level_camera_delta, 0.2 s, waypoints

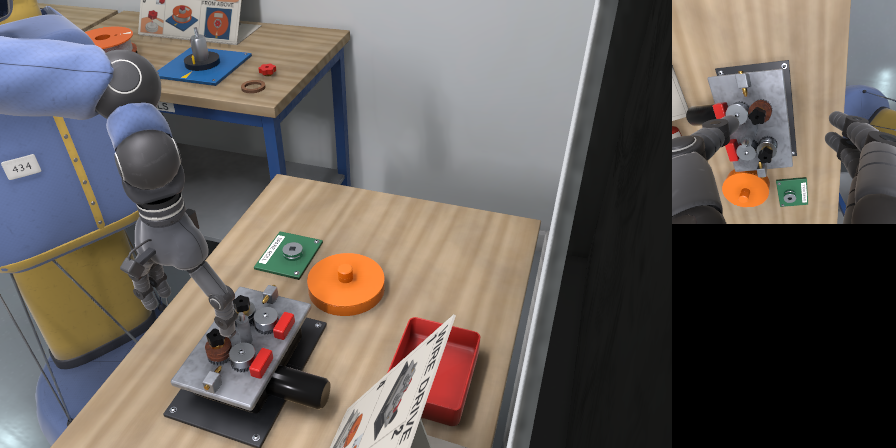R -259 655 654, -1 100 0, -85 -1 52, 118, tips 0 -71 177, 15 69 178, -15 69 178. Base. Camera 809, -4 61 79, 100 6 0

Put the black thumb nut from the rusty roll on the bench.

R509500494500520500480t500511500i500489500m500488500 B500500500
